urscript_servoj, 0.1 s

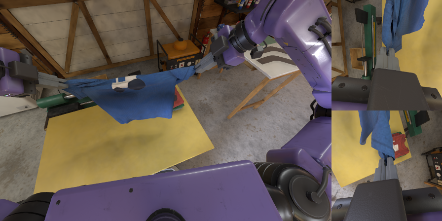R joints 99 68 120 122 -37 -104 -5, 428 -174 435, 34 45 -83, 92 4 40, 4. L joints 134 87 86 127 -39 -104 -14, 416 282 432, 50 -28 -82, -86 -3 -51, 4. Torso joints 780. Base. Head -8 58. Camera 118 -9 682, 53 -7 -85, -14 -99 0
servoj([1.7199, 1.1847, 2.1002, 2.1253, -0.6446, -1.8092, -0.0888]) # right
rq_move(245) # right
servoj([2.3446, 1.5157, 1.5049, 2.2230, -0.6811, -1.8201, -0.2487]) # left
rq_move(245) # left
set_torso([0.780])
set_base([0.000, 0.000, 0.0000])
set_head([-0.1385, 1.0106])

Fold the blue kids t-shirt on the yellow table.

servoj([1.7227, 1.1826, 2.0996, 2.1235, -0.6453, -1.8100, -0.0870]) # right
rq_move(241) # right
servoj([2.3452, 1.5171, 1.5053, 2.2252, -0.6857, -1.8175, -0.2498]) # left
rq_move(240) # left
set_base([0.000, 0.000, 0.0003])
